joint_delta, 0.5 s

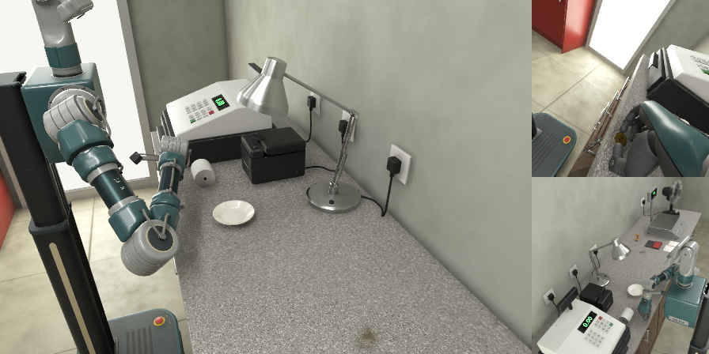R joints 26 47 -55 141 65 -73 -14, 242 -8 16, -10 -1 -100, -1 100 -1, 9, tips 18 29 106, 18 64 108, 6 43 69, -10 40 61, -21 40 55. Torso joints 752. Camera 220 -1109 679, 26 82 -50, 95 -31 -2

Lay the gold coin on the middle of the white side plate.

R506498503504506494506491t500502498i501495498m501501496r499502496l500501497
